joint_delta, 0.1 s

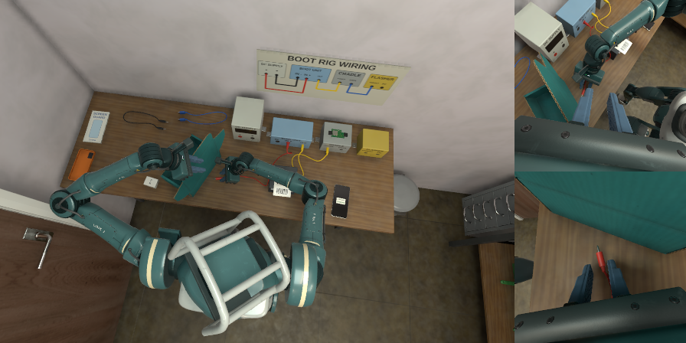R joints 67 10 -90 79 -93 56 -36, 429 120 38, -10 51 -85, 98 18 -1, 25. L joints 113 67 -84 127 -63 73 -4, 364 154 357, 21 -50 -84, -93 -38 -1, 24. Torso joints 456. Base. Camera 47 -77 1322, 31 3 -95, 12 -99 0

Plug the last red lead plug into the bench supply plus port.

R495479502466518510454500 B500500500
